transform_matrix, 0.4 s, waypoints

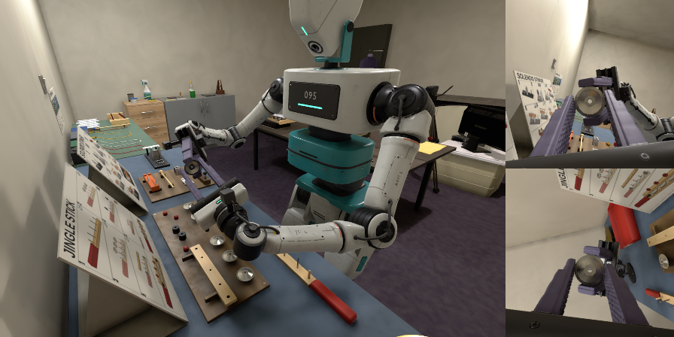R 519 -56 1026, 35 93 -12, -37 2 -93, 43. L 521 -45 1023, 6 -95 30, -92 6 38, 44. Base. Camera 716 539 1283, -50 -76 -40, -83 56 -1
right matrix: 0.860 -0.373 0.349 0.519 -0.367 0.023 0.930 -0.056 -0.355 -0.928 -0.117 1.026; gripper: 0.043
left matrix: 0.376 -0.925 0.058 0.521 0.297 0.061 -0.953 -0.045 0.878 0.376 0.298 1.023; gripper: 0.044
base: 0.000 0.000 0.000

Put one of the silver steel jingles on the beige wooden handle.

right matrix: 0.860 -0.373 0.349 0.518 -0.367 0.023 0.930 -0.060 -0.355 -0.928 -0.118 1.026; gripper: 0.058
left matrix: 0.377 -0.925 0.059 0.521 0.297 0.060 -0.953 -0.041 0.877 0.376 0.298 1.023; gripper: 0.034
